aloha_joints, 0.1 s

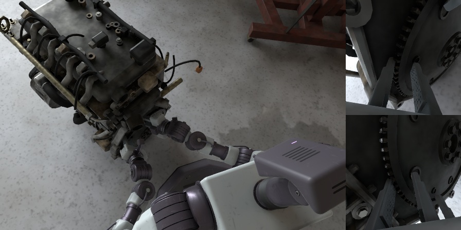R joints 13 -3 -50 90 7 -48 -67, 507 172 304, 63 50 -60, -61 -16 -78, 29. L joints -11 37 -41 110 36 -36 -20, 457 266 261, 85 7 -53, -34 -70 -63, 28. Torso joints 252. Camera 79 271 1416, 34 -20 -92, -32 -94 8
[-0.192, 0.650, -0.708, 1.922, 0.637, -0.624, -0.350, 0.27, 0.226, -0.056, -0.878, 1.569, 0.118, -0.845, -1.170, 0.28, 0.252]

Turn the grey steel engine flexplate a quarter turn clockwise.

[-0.151, 0.610, -0.714, 1.908, 0.640, -0.624, -0.385, 0.00, 0.232, -0.048, -0.844, 1.521, 0.114, -0.787, -1.146, 0.00, 0.251]
